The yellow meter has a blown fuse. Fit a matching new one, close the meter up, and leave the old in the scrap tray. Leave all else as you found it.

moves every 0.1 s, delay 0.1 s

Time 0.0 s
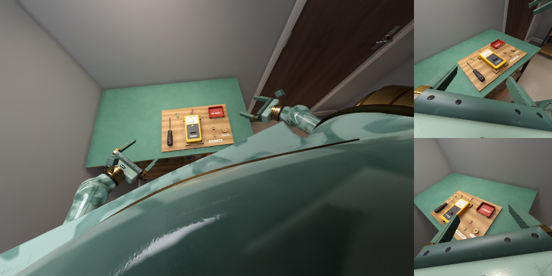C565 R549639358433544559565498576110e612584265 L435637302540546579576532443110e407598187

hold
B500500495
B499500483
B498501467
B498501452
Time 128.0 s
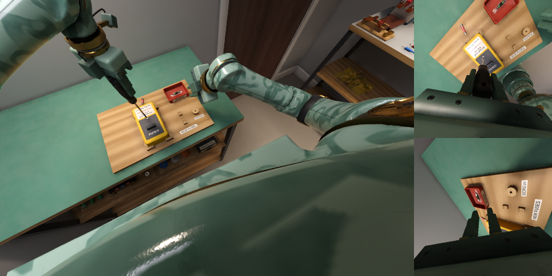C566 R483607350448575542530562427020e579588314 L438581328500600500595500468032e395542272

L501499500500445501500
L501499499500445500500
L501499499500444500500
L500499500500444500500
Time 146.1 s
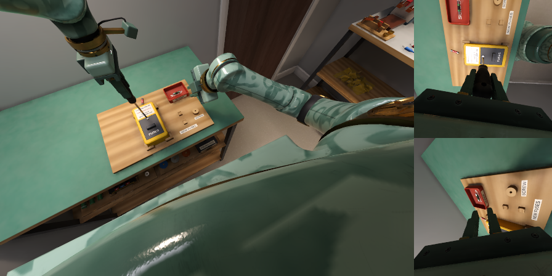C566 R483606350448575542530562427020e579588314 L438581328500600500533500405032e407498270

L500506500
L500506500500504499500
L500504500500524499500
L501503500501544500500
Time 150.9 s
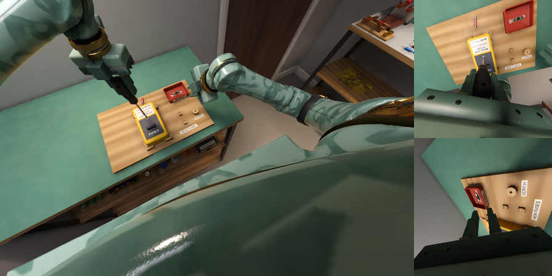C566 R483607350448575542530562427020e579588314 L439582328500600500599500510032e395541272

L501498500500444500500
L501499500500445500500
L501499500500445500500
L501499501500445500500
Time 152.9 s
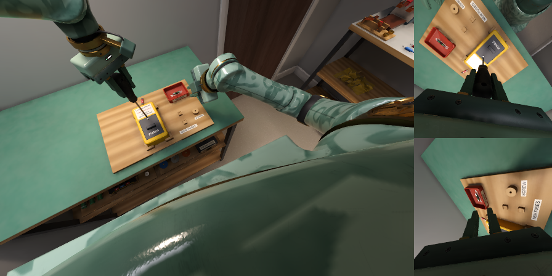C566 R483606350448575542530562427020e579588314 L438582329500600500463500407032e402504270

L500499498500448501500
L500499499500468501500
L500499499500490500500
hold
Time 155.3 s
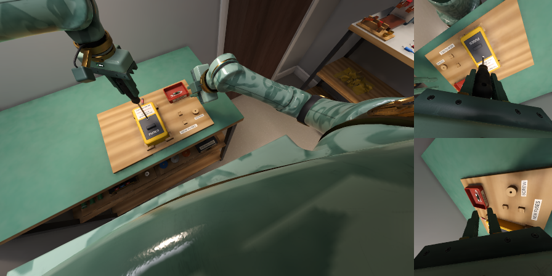C565 R483607350448575542530562427020e579588314 L439584329499600500406499534032e396522272

L501502498500556499500
L501502498500557499500
L501502498500557499500
L500502498500556499500
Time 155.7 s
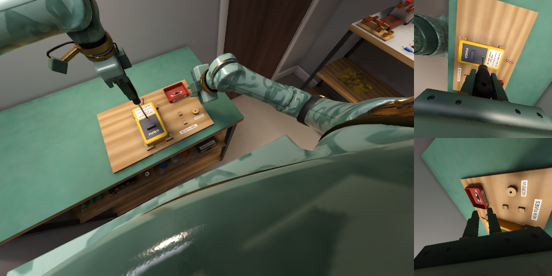C565 R483607350448575542530562427020e579588314 L439584329499600500463500593032e395529272

L500502498500556499500
L500502498500556499500
L500502498500556499500
L499502499500557499500
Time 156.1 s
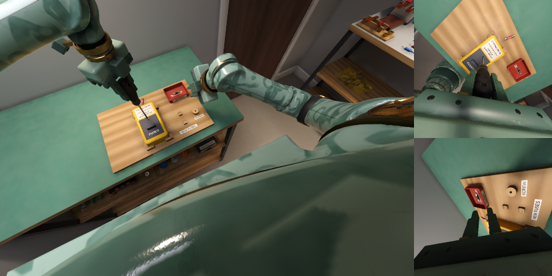C565 R483607350448575542530562427020e579588314 L439584328500600500545500589032e394537272

L499502499499557499500
L499502499500555499500e504522500
L499502499500556499500
L499502500500556499500
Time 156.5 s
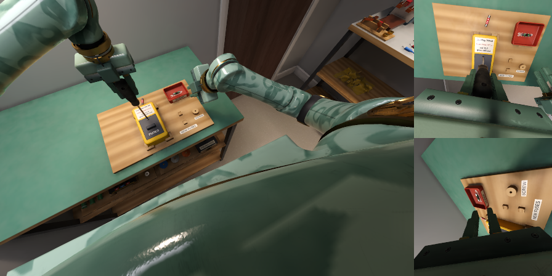C566 R483607350448575542530562427020e579588314 L439584328500600500597500525032e396544272

L499502500500557499500
L500502500500556499500
L500502500500556499500
L500502500500556499500
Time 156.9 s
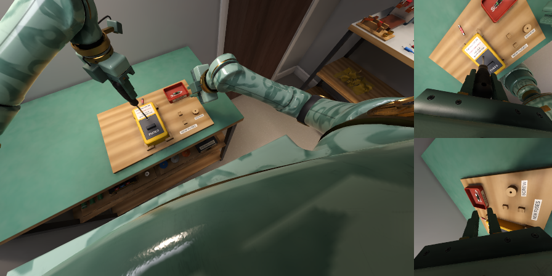C565 R483607350448575542530562427020e579588314 L438584328499600500583500444032e398551272

L500502500500552499500
L500502500500533499500
L501502500500513499500
hold
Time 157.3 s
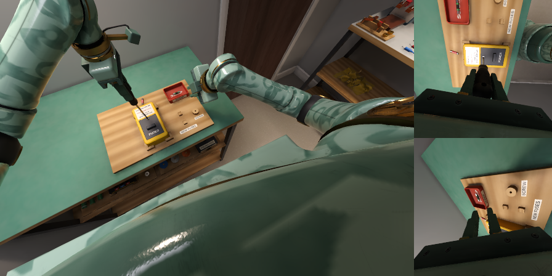C565 R483607350448575542530562427020e579588314 L438584328499600500528500404032e401556272

hold
L501497499
L501492499500496499500
L501492499500477499500
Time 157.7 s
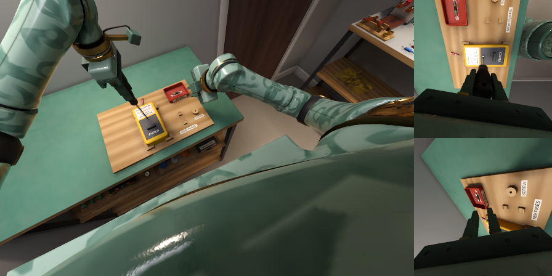C566 R483607350449575542530562427020e579588314 L438584328499600500526500403032e401556272

L500496498500456500500
L500499498500446500500
L501499499500444500500
L502499499500445500500
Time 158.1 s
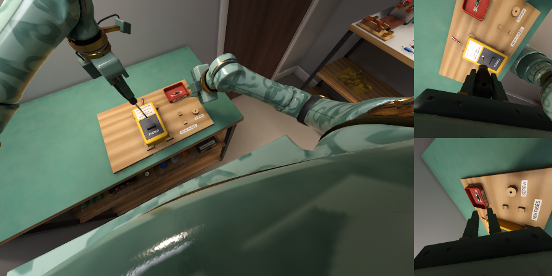C566 R483607350448575542530562427020e579588314 L438582328500600500573500432032e397549272

L501499499500445501500e495485499
L501499499500444501500
L502500499500445500500
L502499500500445500500
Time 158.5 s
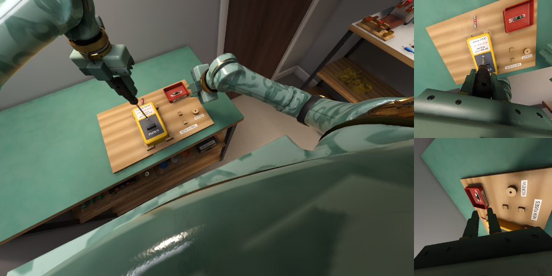C566 R483607350448575542530562427020e579588314 L439582328500600500600500510032e395541272

L502499500500445500500
L501499500500445500500
L501499500500445500500
L501499501500445501500
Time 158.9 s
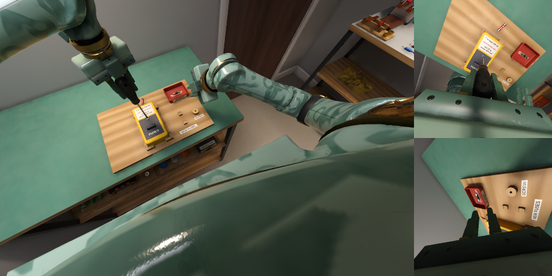C566 R483606350448575542530562427020e579588314 L440582328500600500558500581032e394533271

L501499501500445501500
L500498501500445500500
L500498501500445500500
L500499501500445500500
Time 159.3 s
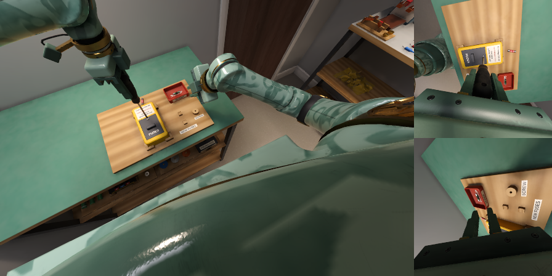C566 R483606350448575542530562427020e579588314 L440582328500600500478500598032e395525271

L500499501500445500500
L499499501500445500500
L499499501500444501500
L499499500500445500500
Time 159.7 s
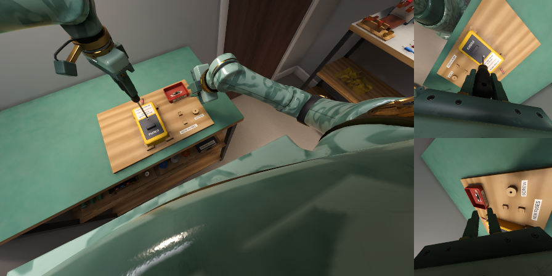C566 R483606350448575542530562427020e579588314 L439582329500600500412500548032e397517271

L499499499501445500500
L499499499500445500500
L498499499500445500500
L498499499500445500500
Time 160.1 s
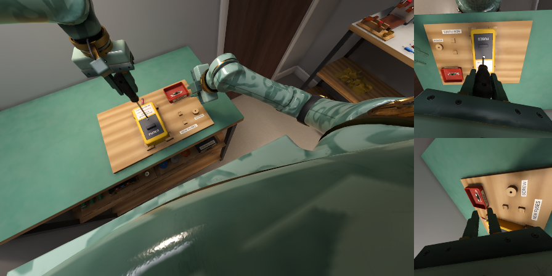C565 R483606350448575542530562427020e579588314 L439582329500600500406500466032e400509271

L499499499500445500500e507487499
L499499499500445501500e502497500
L500499498500444501500
L500500498500445500500
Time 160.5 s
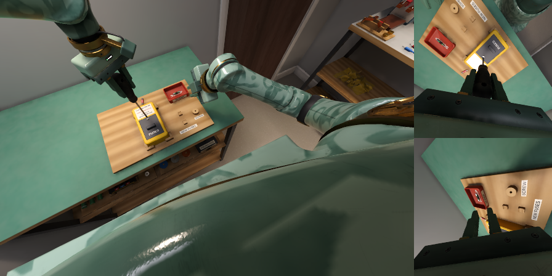C565 R483606350448575542530562427020e579588314 L438582329500600500463500407032e402505271

L500498498500449500500
L500499498500469500500
L500499499500490500500
hold
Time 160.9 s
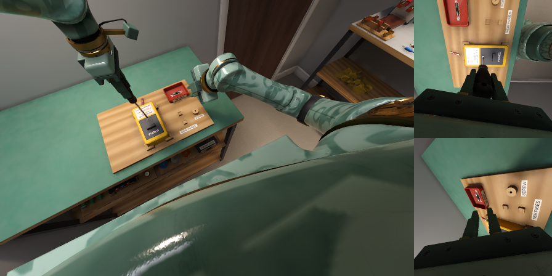C565 R483606350448575542530562427020e579588314 L438582328500600500531500405032e406499270

hold
hold
hold
L500500499
L501500499500499500500
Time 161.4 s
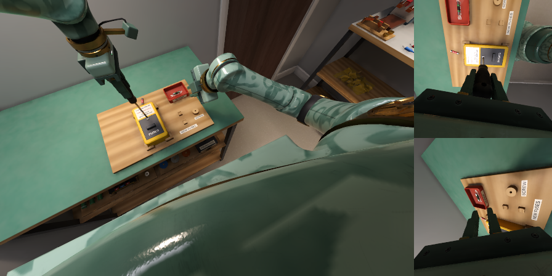C566 R483606350448575542530562427020e579588314 L438582328500600500532500405032e407499270

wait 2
L500499499
hold
L499500499
L499502499501501500500
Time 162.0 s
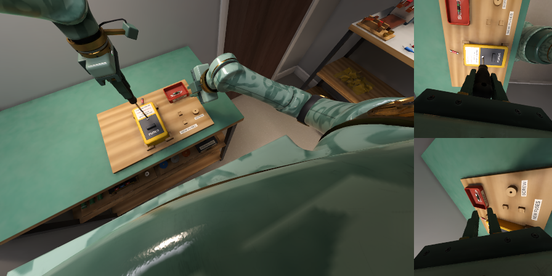C566 R483606350448575542530562427020e579588314 L438582328500600500533500406032e407499270

L499504499
L499506500
L500505500500513501500
L500502501500536501500
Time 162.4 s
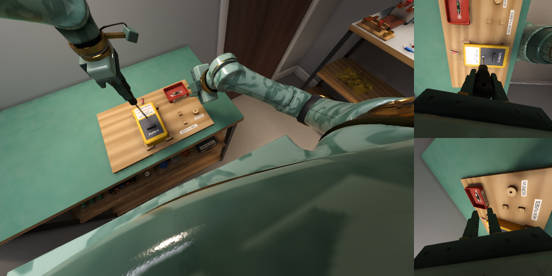C565 R483606350448575542530562427020e579588314 L438584328500600500532500405032e406500270

L500502501500551500500
L500502501500555499500
L500502501500557500500
L501502501500556500500
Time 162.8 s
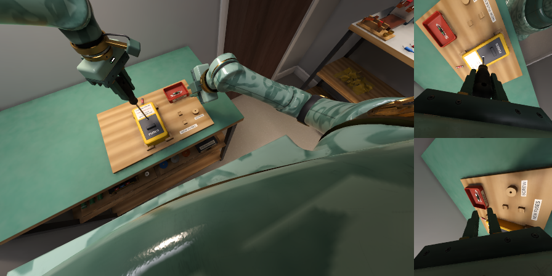C565 R483606350448575542530562427020e579588314 L438584329500600500466500406032e401507271

L501502501500556500500
L501502500500556499500
L501502500500557499500
L501502500500557500500
